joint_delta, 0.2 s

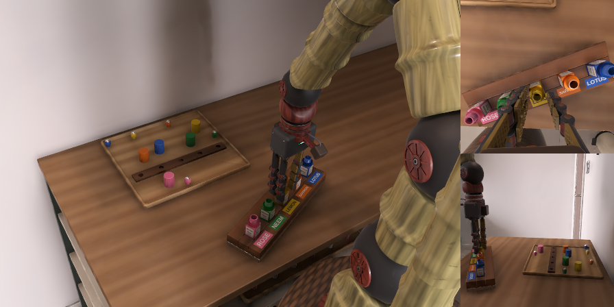R joints 35 -6 40 114 0 32 -22, 356 -226 95, 1 0 -100, -23 -97 0, 36. Torso joints 185. Base. Camera -36 504 878, 47 -61 -65, -77 -63 4

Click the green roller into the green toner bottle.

R496493474488500545494491 B500500500
